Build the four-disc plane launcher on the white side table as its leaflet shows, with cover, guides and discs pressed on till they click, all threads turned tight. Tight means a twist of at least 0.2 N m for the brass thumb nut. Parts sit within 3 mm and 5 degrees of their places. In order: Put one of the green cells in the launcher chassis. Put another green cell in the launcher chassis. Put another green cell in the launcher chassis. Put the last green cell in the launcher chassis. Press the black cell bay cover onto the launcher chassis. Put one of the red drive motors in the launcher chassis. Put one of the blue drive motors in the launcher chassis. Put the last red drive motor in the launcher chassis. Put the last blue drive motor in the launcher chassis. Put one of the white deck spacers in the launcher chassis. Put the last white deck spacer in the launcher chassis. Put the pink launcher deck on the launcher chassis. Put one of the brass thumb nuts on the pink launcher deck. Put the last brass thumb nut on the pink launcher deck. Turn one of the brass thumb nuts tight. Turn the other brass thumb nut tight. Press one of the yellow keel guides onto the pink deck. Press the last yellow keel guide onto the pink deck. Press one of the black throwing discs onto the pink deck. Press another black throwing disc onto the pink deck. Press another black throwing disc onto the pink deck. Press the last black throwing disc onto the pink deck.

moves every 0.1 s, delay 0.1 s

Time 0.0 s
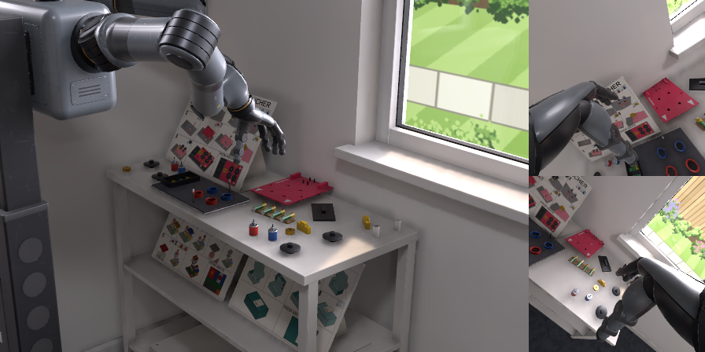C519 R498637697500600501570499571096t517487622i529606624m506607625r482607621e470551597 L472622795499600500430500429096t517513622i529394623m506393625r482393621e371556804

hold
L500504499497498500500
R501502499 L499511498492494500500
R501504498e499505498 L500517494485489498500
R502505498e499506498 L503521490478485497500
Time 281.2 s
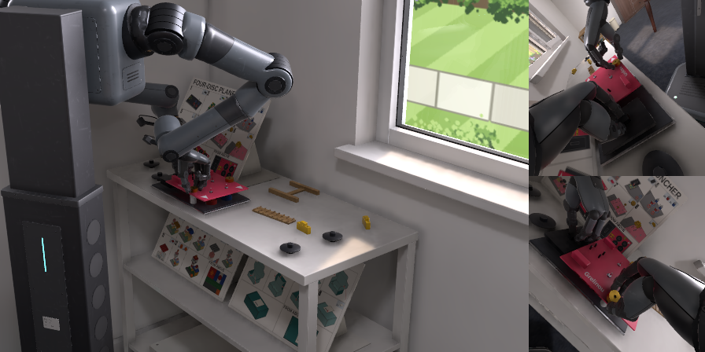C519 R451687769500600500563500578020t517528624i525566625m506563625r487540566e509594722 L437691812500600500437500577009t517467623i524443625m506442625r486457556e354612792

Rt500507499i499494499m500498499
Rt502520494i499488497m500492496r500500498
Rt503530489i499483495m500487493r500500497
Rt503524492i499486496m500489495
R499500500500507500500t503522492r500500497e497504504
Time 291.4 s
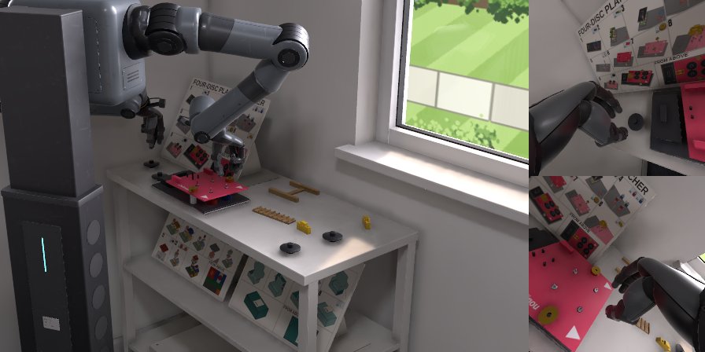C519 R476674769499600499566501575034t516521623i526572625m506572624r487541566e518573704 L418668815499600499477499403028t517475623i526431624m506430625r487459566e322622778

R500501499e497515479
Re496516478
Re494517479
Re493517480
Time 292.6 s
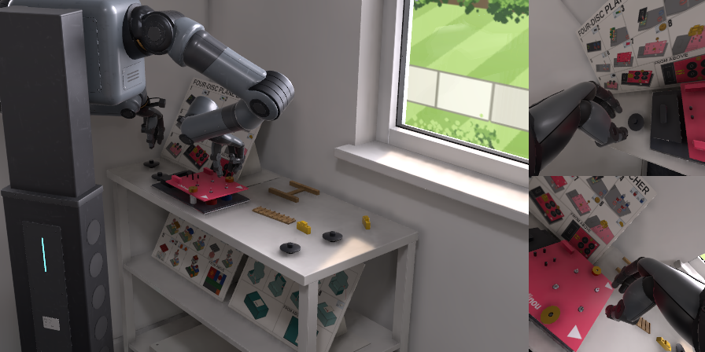C519 R476674769499600499567501574034t516521623i526572625m506572624r487541566e506596677 L418668815499600499477499403028t517475623i526431624m506430625r487459566e322622778

hold
hold
R499500501
R499500501
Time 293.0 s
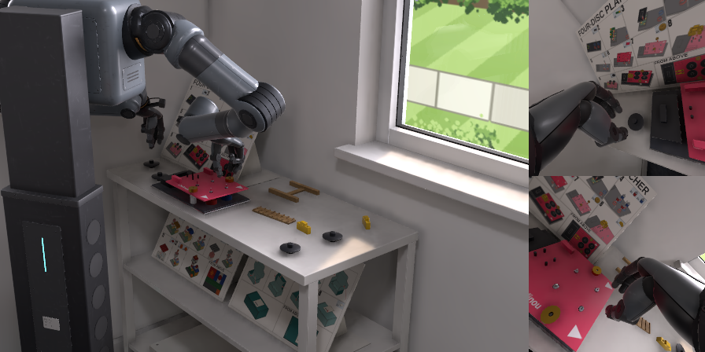C519 R476674769499600500567501574034t516521623i526572625m506572624r487541566e501602672 L418668815499600499477499403028t517475623i526431624m506430625r487459566e322622778

L499500500
Rt500499500i500502500m500499500
Rt500492502i501510502m500492496
Rt500480502i502522502m500479480
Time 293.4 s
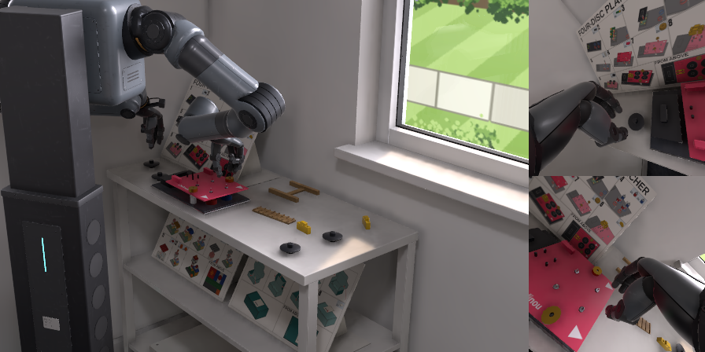C519 R475674769499600500567501574035t516521623i526573625m506572624r487541566e501602673 L417668815499600499477499403028t517475623i526431624m506430625r487459566e322622778

Rt501474500i503527500m500473460
Rt500474497i502523497m500480460
R501500499m500492475 L501500500
Rm500499488
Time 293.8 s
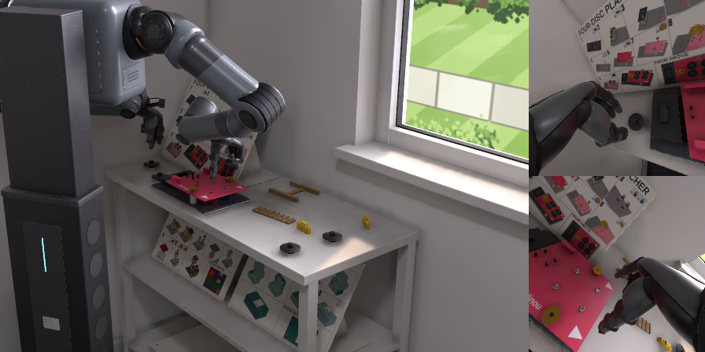C519 R475674769499600500567501574063t517493624i529603625m506543583r487541566e501602673 L417668815499600499477499403028t517475623i526431624m506430625r487459566e322622778

R500500500t500496499m500501494
hold
hold
R506501495500496500500t500505502i499494501
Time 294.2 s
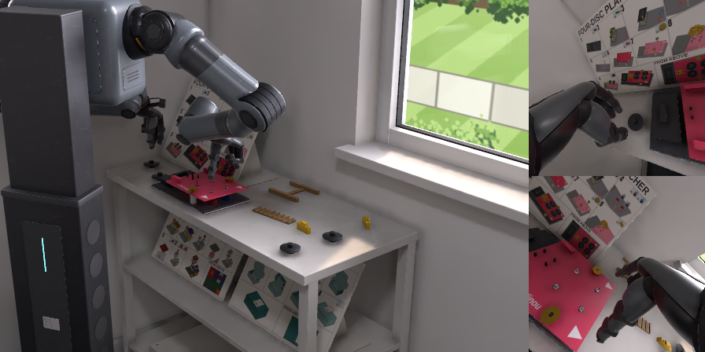C519 R476674769499600500567501574071t516487622i529604624m506544575r487541566e501602672 L418668816499600499477499403028t517475623i526431624m506430625r487459566e322622778

R514502489500491500500t501511502i499489501
R524504482500486500500t500512501i499490500
R531505477500482501500t500510501i499493499
R538505472501478501500t500511500i500493499
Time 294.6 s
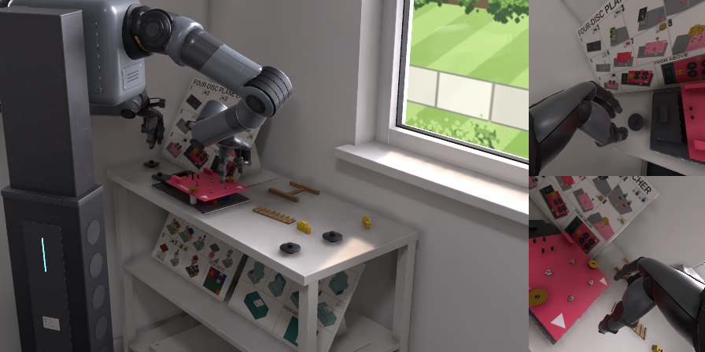C519 R483675763499600500555500584054t517498624i528592626m506544575r487541566e505592669 L418668816500600499477499403028t517475623i526431624m506430625r487459566e322622778

R542504469501474500500t500505500i500497500
R543503467500472500500t501516500i499486500m500500498r500500498
R542502467500472501500t500501500i500497500m500499500r500500501 L499499500
R543502466500473501500t500506500i500494500r500499500
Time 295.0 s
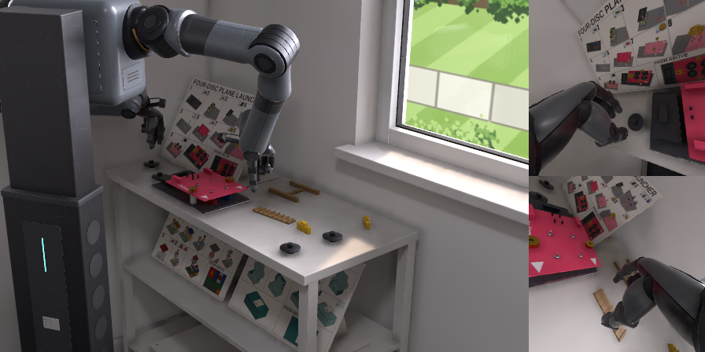C519 R501676750500600501519499598037t517510624i527583625m506544574r487541565e508568664 L418668816500600499477499403028t517475623i526431624m506430625r487459566e322622778

R545502464499473500500t499496500i500504500m500500501r500500501
R546501463500473500500 L501500499
R544502466500474501500
R538509471500476501500
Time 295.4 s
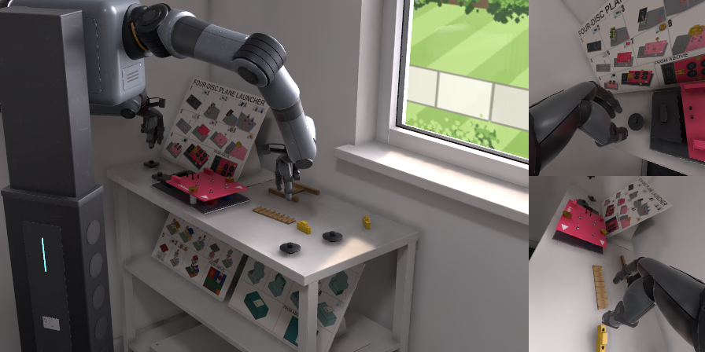C519 R521676735500600501479499598039t517508624i527584625m506544575r487540566e501571653 L418668815500600499477499403028t517475623i526431624m506430625r487459566e322622778

R532516477500480501500
R518521487500488501500 L499500501
R506520496
R500512500
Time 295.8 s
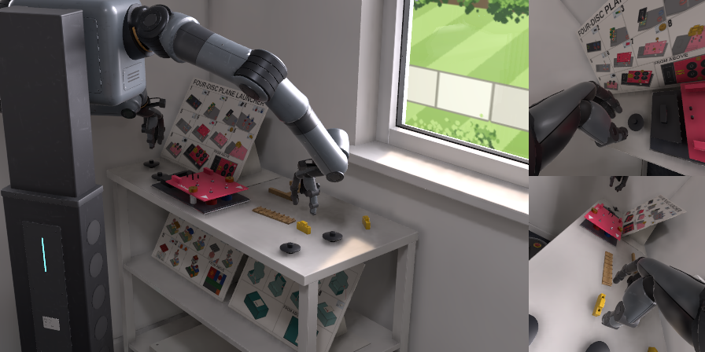C519 R531684727498600502456497590040t517507624i527585625m506544575r487540566e501580656 L418668816499600499477499403028t517475623i526431624m506430625r487459566e322622778

R499504500
R499500501500500499500
hold
R500502500
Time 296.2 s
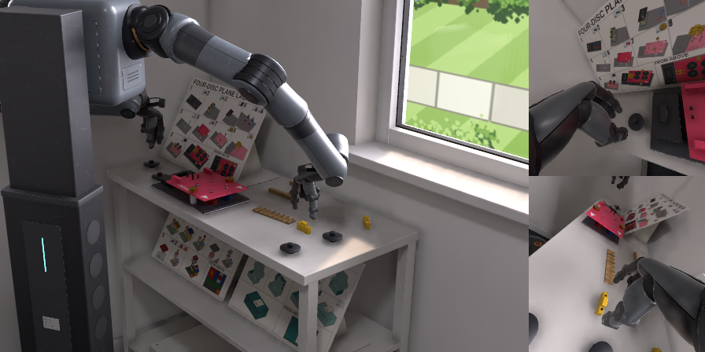C519 R531686727499600502456498590040t517507624i527585625m506544575r487540566e501583657 L418668816499600499477499403028t517475623i526431624m506430625r487459566e322622778

R501510499 L501500499
R501519499
R500522500 L500500500
R499519500
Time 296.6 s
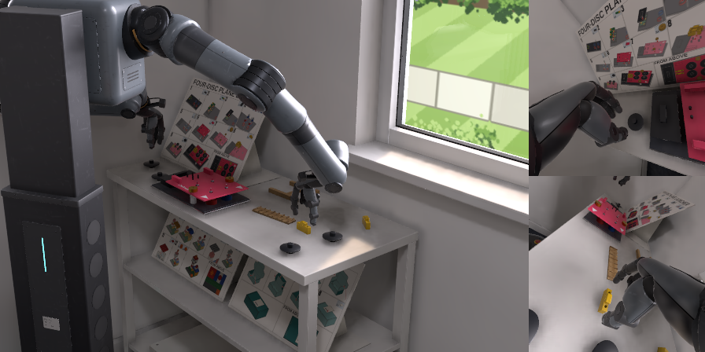C519 R531691727499600502456498590040t517507624i527585625m506544575r487540566e501586658 L418668815499600499477499403028t517475623i526431624m506430625r487459566e322622778

R499514500
R499509500
R500505500
R499502500 L499500500
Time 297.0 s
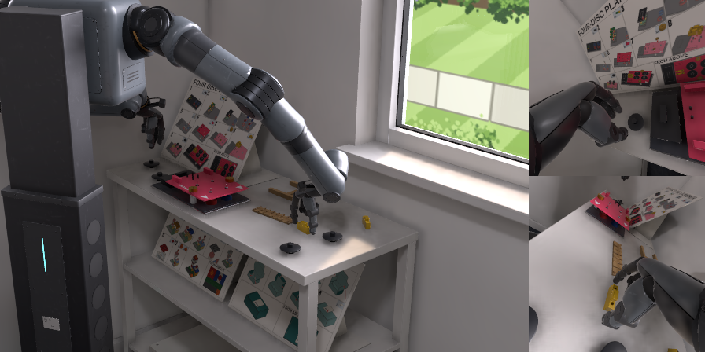C519 R531697727499600502456498590040t517507624i527585625m506544575r487540566e500591660 L418668815499600499477499403028t517475623i526431624m506430625r487459566e322622778

R500500500 L500500500
Rt500501500i500499500
Rt500506500i499493500
Rt500510500i499489500
Ri499489500
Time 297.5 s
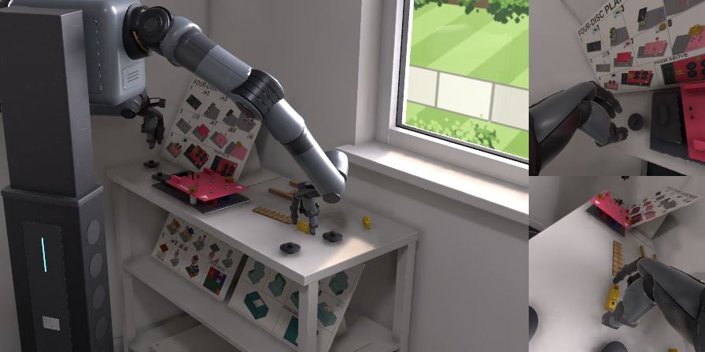C519 R531697727499600502456498590038t517509624i527583625m506544575r487540566e500592660 L418668815499600499477499403028t517475623i526431624m506430625r487459566e322622778

Rt500508500i499494500
Rt501498499i500496499
Rt501506499i499489498m500500498r500500498
Rt502514498i499482496m500500497r500500497
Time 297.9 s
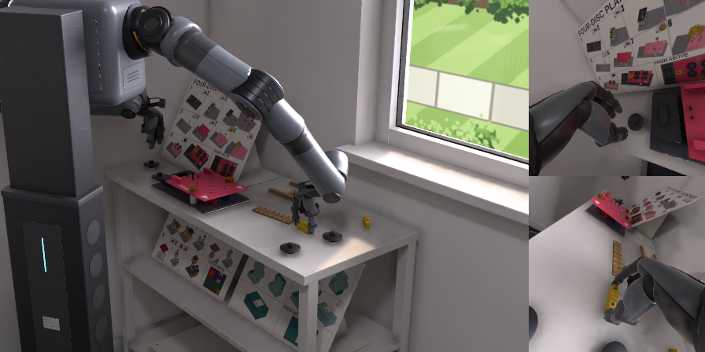C519 R531697727499600502456498590028t516515624i526575626m506544575r487540566e500592660 L418668815499600499477499403028t517475623i526431624m506430625r487459566e322622778

Rt502519497i499482495
Rt502522496i498480495m500500497r500500497
Rt502522496m500500497r500500497
Rm500500497
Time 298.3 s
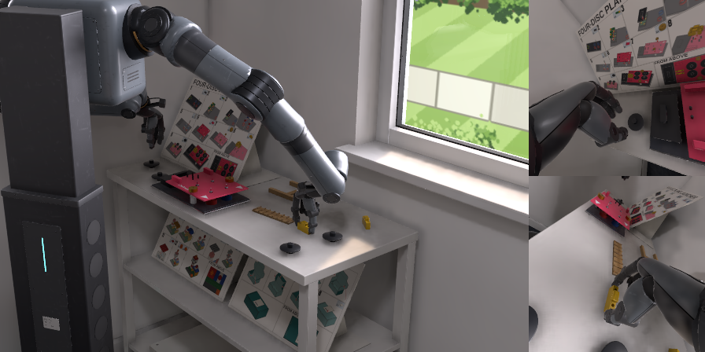C519 R531697727499600502456498590027t516514623i526572625m506544572r487540564e500592660 L418668815499600499477499403028t517475623i526431624m506430625r487459566e322622778

Rt504521497m500500497r500500497
R500499500
R500495500i498479494m500500497r500501497
R500489500
